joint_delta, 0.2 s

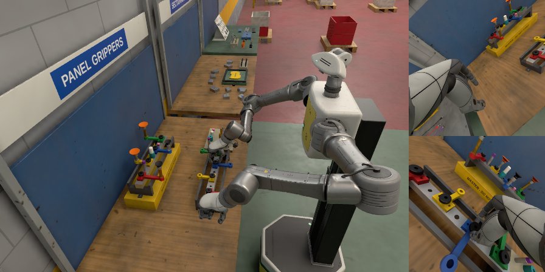R joints 53 33 -74 115 23 -82 79, 581 0 111, 0 0 -100, 97 23 0, 11, tips 16 32 133, 18 70 134, 7 49 68, -11 47 60. L joints 92 117 -101 121 95 -40 11, 503 552 333, 0 0 -100, -98 20 0, 26, tips 14 -21 134, 16 -80 136, 7 -47 80, -11 -44 71. Torso joints 844. Base. Camera 379 1150 1134, 18 -79 -58, -98 -18 -5

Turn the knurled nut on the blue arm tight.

R494458508485478392602489t504538483i505464482m500500500r500500500 L500501500501500500500501t500500500i499500500m500500500r500500500 B500500500
